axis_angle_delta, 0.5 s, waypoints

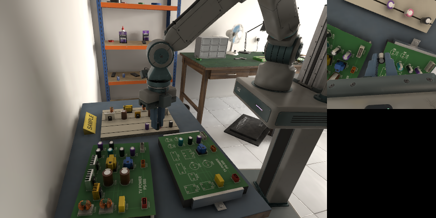R 574 246 101, 0 0 -100, -81 -58 -1, 14. Camera 592 774 423, -6 -89 -45, -100 5 4

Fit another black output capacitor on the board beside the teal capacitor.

position: -4.7 3.0 -3.7; rotation: -0.02 0.01 -1.00 22.5; gripper: 0.0
